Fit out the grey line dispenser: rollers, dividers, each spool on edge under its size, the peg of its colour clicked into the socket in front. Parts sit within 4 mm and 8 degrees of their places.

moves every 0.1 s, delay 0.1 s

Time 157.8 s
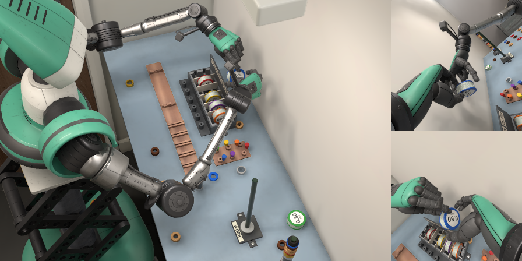C553 R538823542466564568590500544073t516503625i524590625m506591626r490541560l478539554e485826433 L532816552548581466461555574011t515473624i516439625m507455563r490457556l478459551e424818590

R516517461495514502500t499499500r500498503l500501503 L491504509505501500500
R516518461494518502500r500499503 L491510509506501501500
R516517461493519502500r500500502 L491516510507502502500
R516518461493519502500r500500502l501500501 L490518511508502502500
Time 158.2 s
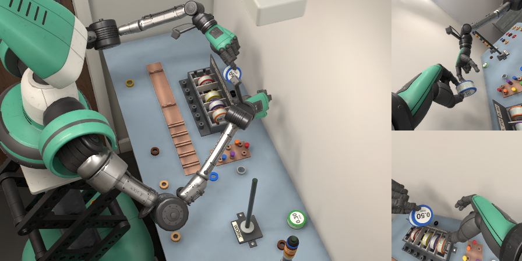C553 R545829528477568570596504528075t515502625i523591625m506591626r490539563l478540557e482826425 L529818555547583470462550577011t515473624i516439625m507455563r490457556l478459551e422818592

R516518461493520502500r500501502 L490520512509502501500
R516518461493520502500l500500501 L489520512509502501500t502488498l500499500
R516517462493519502500l500499501 L489519511509502501500
R516518462493519502500 L489520511509502502500
